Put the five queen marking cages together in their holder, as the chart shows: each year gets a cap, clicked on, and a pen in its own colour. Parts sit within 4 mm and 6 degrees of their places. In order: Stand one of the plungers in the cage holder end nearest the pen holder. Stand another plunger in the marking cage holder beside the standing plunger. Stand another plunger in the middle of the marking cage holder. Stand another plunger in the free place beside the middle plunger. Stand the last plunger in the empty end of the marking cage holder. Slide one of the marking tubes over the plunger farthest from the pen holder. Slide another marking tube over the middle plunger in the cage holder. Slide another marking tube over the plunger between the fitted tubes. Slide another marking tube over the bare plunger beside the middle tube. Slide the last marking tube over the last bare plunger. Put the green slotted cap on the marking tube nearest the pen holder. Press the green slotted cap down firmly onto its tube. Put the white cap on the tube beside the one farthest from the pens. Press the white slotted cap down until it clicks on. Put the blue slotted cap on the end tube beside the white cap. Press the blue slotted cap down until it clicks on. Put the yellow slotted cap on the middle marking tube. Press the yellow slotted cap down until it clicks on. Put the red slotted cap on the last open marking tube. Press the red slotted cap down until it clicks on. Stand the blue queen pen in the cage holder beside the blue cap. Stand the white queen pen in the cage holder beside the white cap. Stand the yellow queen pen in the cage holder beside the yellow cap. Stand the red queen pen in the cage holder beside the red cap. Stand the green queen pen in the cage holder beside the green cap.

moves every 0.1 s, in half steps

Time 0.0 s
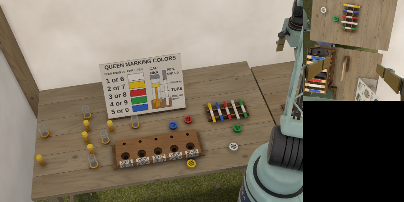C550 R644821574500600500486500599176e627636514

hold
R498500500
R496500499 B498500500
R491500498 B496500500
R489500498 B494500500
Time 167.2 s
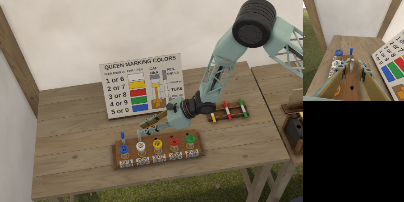C550 R468847501419558503504500600029e568683486

R555486540498522482500
R553492540497526476500
R554496538496528470500
R553494539496530468500
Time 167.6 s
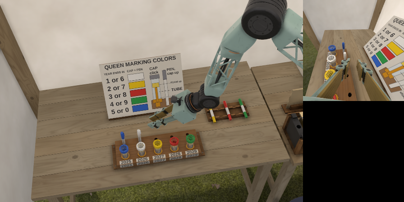C550 R480844510430570514521501598029e574673483

R554496538493528467500
R554496538489526467500
R559494541487526468500
R559494541486524468500
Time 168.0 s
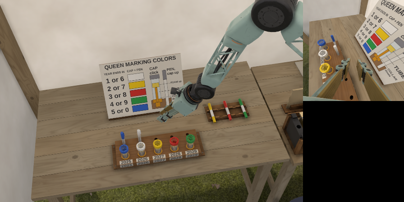C550 R492843518448583520539502592029e580665482

R555496540484520471500
R555496542484520473500
R558496544482520473500
R560496547480522471500
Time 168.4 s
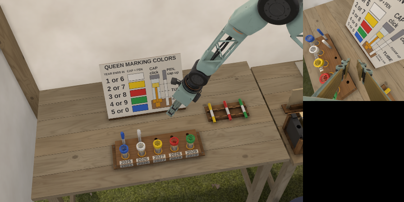C550 R503842525467593516552504585029e585662486

R563496549480522471500
R562496543480522471500
R559496541478522472500
R560498543476522472500
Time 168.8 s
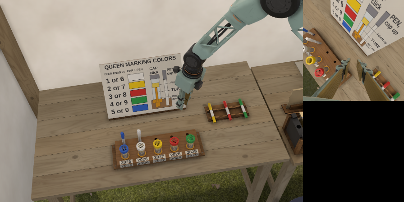C550 R516841535487599505566505575029e588663495

R557498542477522474500
R557496540475522476500
R555498540475524478500
R554500538473522479500
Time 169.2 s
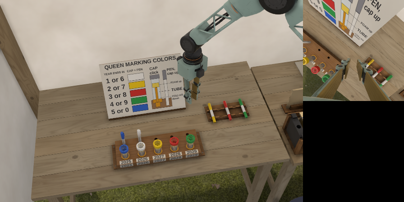C550 R527840543502599488578506563029e591669507

R552500537472522481500
R552506537472522481500
R550510537472524481500
R547516531472524483500
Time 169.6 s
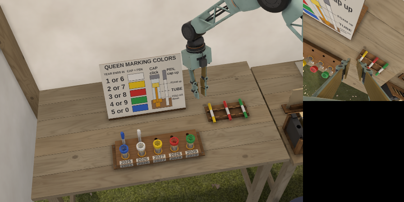C550 R538841550511594469588506548029e594679521

R543522530471524485500
R542528528471524485500
R538536527471524485500
R533542522469524486500
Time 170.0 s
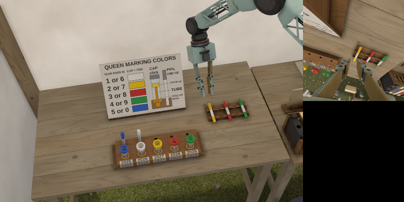C550 R546846555513585449595504531029e597694536

R526552517469524486500
R521562514471522487500
R516568509478518492500
R511568506485512495500
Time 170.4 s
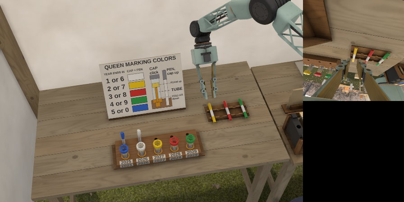C550 R551857559511573433599500516029e598716549

R504552501
R500532500498504500500
hold
R502504502
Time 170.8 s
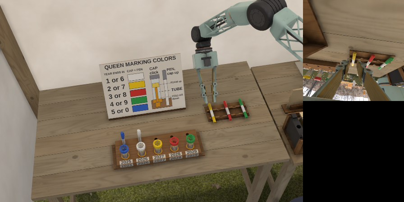C550 R552865559509570429599500513029e598724552

R500500500
hold
hold
R500512500500498500500
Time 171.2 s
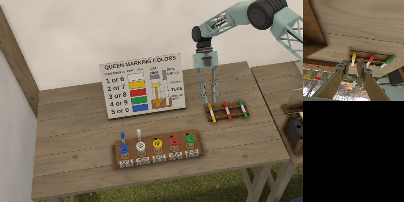C550 R552865559509571430599500513029e599724552

R498524500
R498536500
R500536500
R500530500
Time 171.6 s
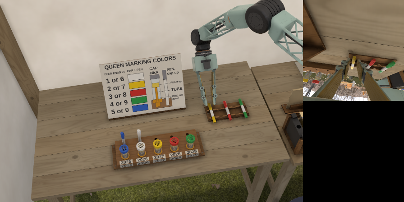C550 R551871559510570430599500514029e597729553

R500518500
R502510500
R502506500502500500479
hold
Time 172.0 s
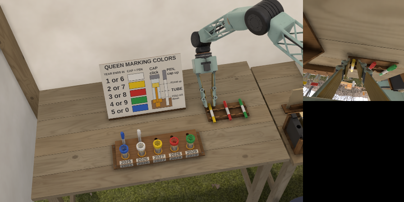C550 R552873559510570430599500514029e597731553

R498500498
hold
hold
hold
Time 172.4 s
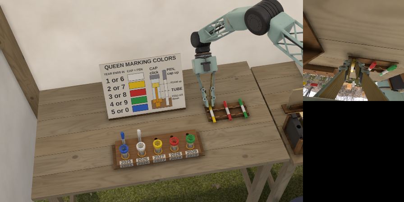C550 R551873559510571430599500514013e597731553

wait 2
R500486500
R500466500500500502500
R500436502505496503500
R500416502511490506500
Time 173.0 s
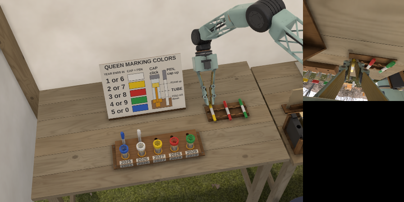C550 R551867559509572431599501514013e598724552

R500414500520484508500
R498422498526480509500
R493430497531478510500
R489434494531476512500
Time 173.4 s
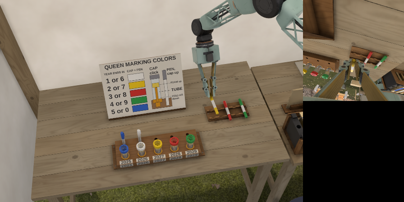C550 R551851559510583445596506526013e599699542

R486436489533476512500
R478440484533476512500
R471444477531476512500
R464450471529474513500
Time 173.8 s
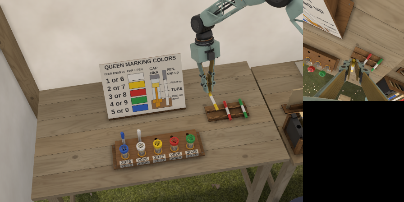C550 R547839555509594466590507543013e600676526

R457460466529474515500
R453470460529476515500
R451482457528476517500
R446490454526476517500
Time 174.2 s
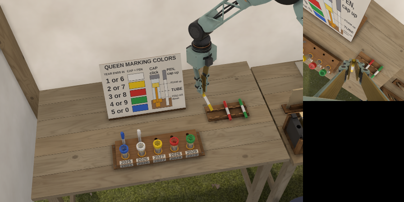C550 R539833549504599485581506558013e598662509

R444496452524476520500
R444500452525476522500
R444504452523476524500
R441504450523478526500
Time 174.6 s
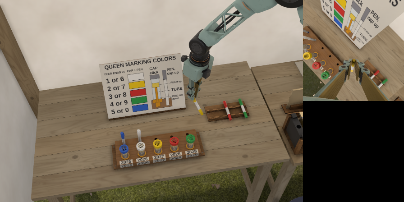C550 R526832538490599504567504574013e596655496

R441504450522478526500
R441504449520476527500
R441506450518476527500
R441508450518476527500
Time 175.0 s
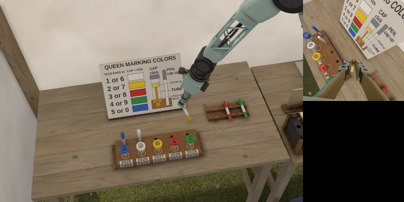C550 R513833528471594516553502585013e593653486

R441506449518476527500
R438506447518478527500
R437506441516476529500
R441508450514476530500
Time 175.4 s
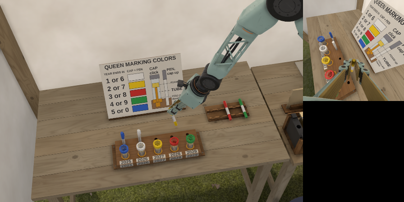C550 R500834517451585521538499593013e587656479

R444510452508472531500
R444510452503472528500
R445514450501474524500
R448516455499478516500
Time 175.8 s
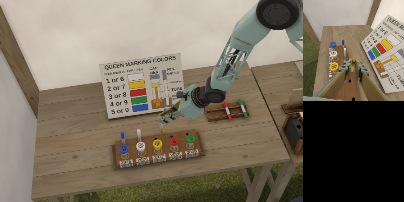C550 R489836507434573515521499598013e581662479

R464520471498486511500
R484522489
R496514499
R500508502
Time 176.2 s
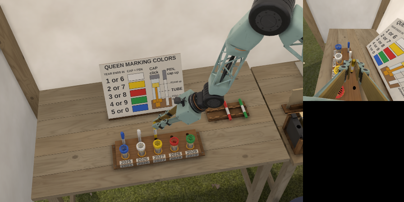C550 R484839502429570511515500599013e577668480

hold
hold
hold
hold
R500502502
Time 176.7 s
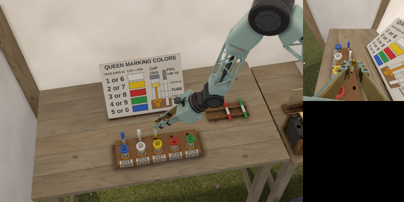C550 R484840503430570510515500599013e577668480

R500506500
R500510500
R500510500
R500512500
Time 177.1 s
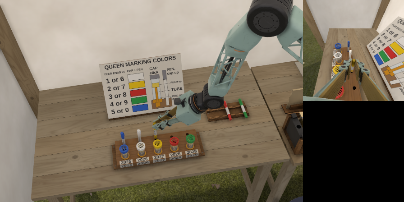C550 R484841503430570511515500599013e576669480

R500512500
R500512500
R500512500
R502512500
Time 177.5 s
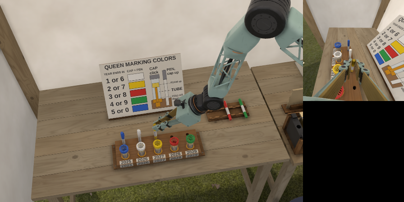C550 R484844503430570510515500599013e575671481

R500512500
R500512500
R500510500
R500510500
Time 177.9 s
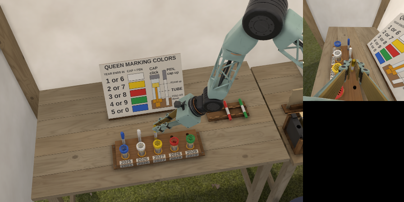C550 R484846503430570511515500599013e573673482

R500510500
R500512500
R500512500
R500512500
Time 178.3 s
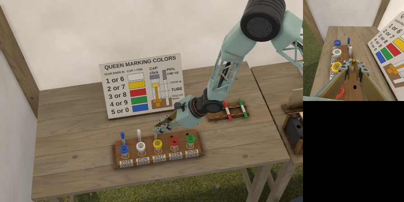C550 R484849503430570511515500599013e572675482

R500512500
R500510500
hold
hold
R500500500500498500510
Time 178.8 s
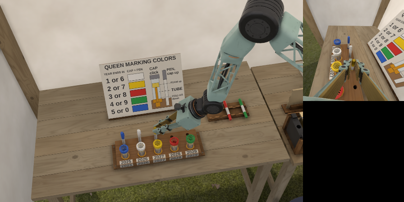C550 R484850503429570511515500599013e571677482

hold
R500500500500500500500
hold
R500498500500500500505
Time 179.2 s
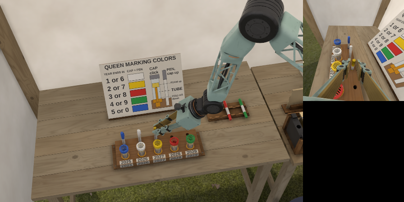C550 R484850503429570510515500599024e571677483

R500486500
R502470502500500498500
R514454509499506494500
R531450520500512490500
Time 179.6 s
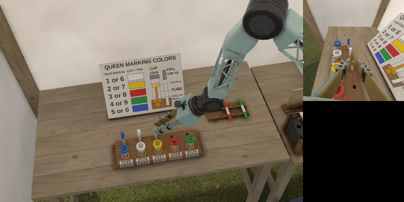C550 R485845503430571511516500599029e575671481

R545462532498520482500
R555482540497524476500
R560498543494526471500
R562506543490526469500
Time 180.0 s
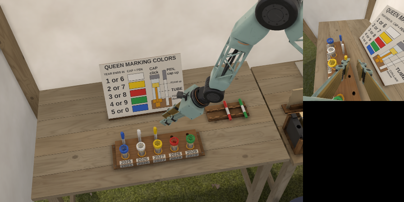C550 R494840510441579518528500596029e582661479

R565512542486526468500
R566516544484524471500
R566518546484524471500
R566518546482524471500
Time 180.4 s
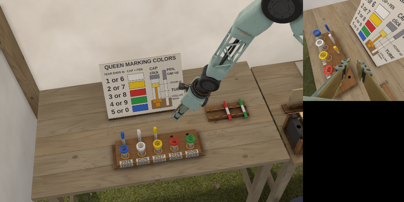C550 R509843519463591517546503589029e586659483

R565520548482524471500
R565520550480524471500
R567520548480524471500
R563520542480524471500
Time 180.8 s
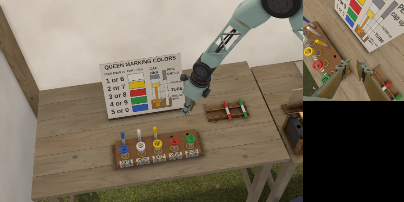C550 R520846527481598509559504581029e588661492

R563520542480524473500
R563520542479522476500
R561518541479522476500
R559518541477524478500
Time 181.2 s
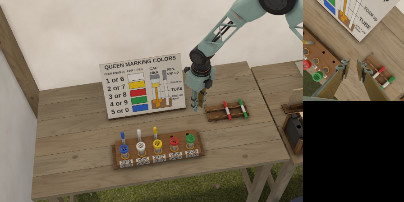C550 R535850537500600494574504568029e590668504

R557520540475524478500
R557518540474524481500
R554518538474524483500
R554518536474524483500
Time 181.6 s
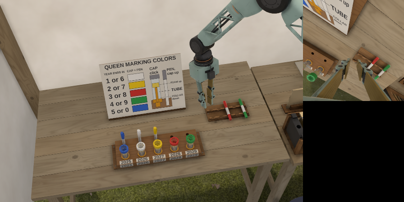C550 R547853545511596476585504553029e593678519

R552518535475524485500
R552518535473524485500
R549516533473526487500
R547516531473526487500
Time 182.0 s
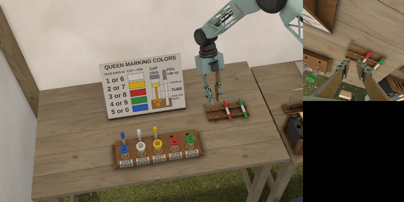C550 R557856552514589456593503536029e598690535

R549518531473526487500
R552522535473526489500
R554524538478524492500
R552526535485520497500
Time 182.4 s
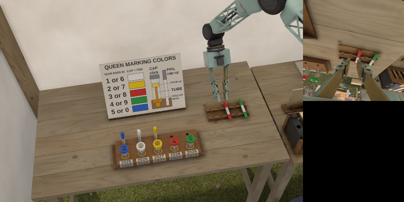C550 R568860559511579439598500519029e606704550

R533526522493512497500
R514522509
R502514502
hold
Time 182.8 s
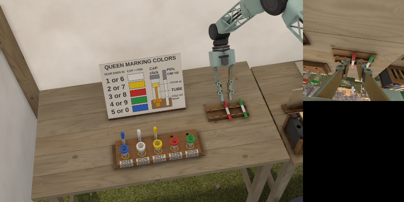C550 R573865562509576436599500513029e609709555

hold
R500500500
R500502500
R500510498
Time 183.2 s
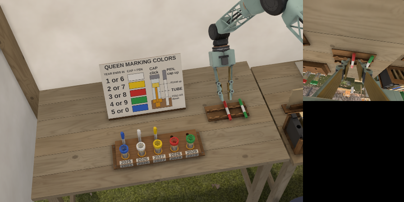C550 R573865562509577436599500513029e609709555

R498522498
R498534498
R500536500
R500530500
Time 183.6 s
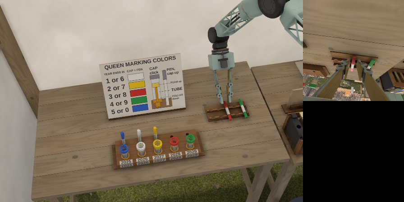C550 R572870561509577436599499514029e608713556

R500520502500500502500
R500510502
R502506500500500500479
R500502500
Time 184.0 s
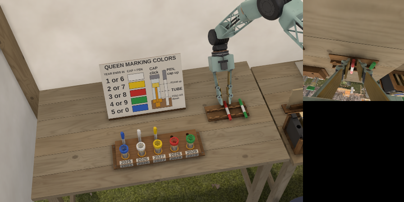C550 R573873562509576436599500514027e608716557

R498500498
hold
hold
hold
hold
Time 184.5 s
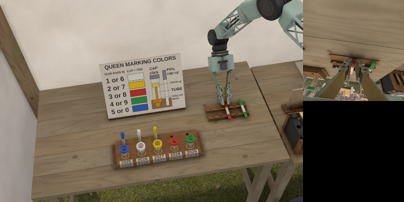C550 R572873561509576436599500514013e608716556

hold
R500486500
R500470500502500502500
R493446495507496503500
R486430489511490504500
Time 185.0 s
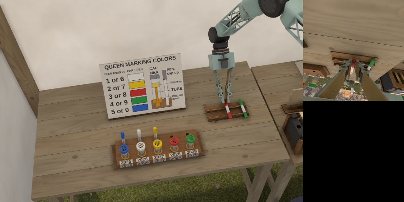C550 R572868561508578438599501514013e608710554

R478436480519482504500
R471450475525476505500
R466464472528474507500
R464470471528476509500
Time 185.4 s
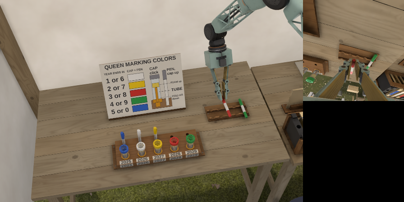C550 R566857557512587452596502529013e604691541

R464474471529476511500
R463476469531476512500
R461476467529478513500
R458478465529478515500
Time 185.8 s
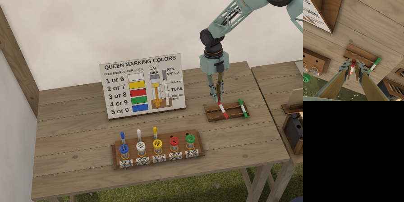C550 R559852550511596473589503545013e600675525

R456480464528478517500
R456480462528478517500
R454480462526480519500
R451480461526480519500
